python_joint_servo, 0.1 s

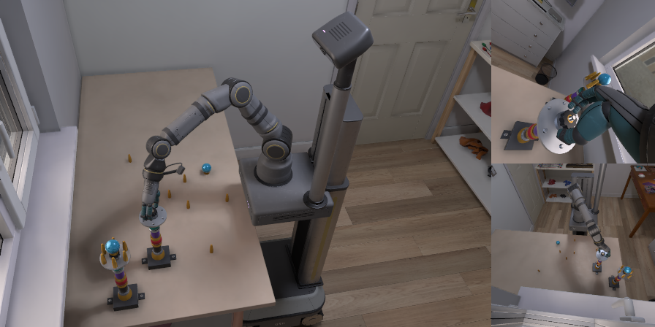R joints 21 31 47 90 2 40 -46, 519 205 276, 0 -3 -100, 48 87 -3, 39, tips 12 14 104, 20 65 105, 5 65 105. Torso joints 574. Base. Camera 467 1190 1453, -17 -69 -70, -98 19 5
arm.servo_j([0.362, 0.542, 0.821, 1.572, 0.035, 0.706, -0.805])
arm.gripper.move(0.039)
arm.move_thumb(0.012, 0.014, 0.104)
arm.move_index(0.020, 0.065, 0.105)
arm.move_middle(0.005, 0.065, 0.105)
torso.move(0.574)
base.move(0.000, 0.000, 0.000)

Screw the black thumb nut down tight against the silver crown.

arm.servo_j([0.309, 0.873, 0.943, 1.153, -0.049, 1.223, -1.345])
arm.gripper.move(0.030)
arm.move_thumb(0.013, 0.019, 0.105)
arm.move_index(0.020, 0.061, 0.106)
arm.move_middle(0.005, 0.060, 0.105)
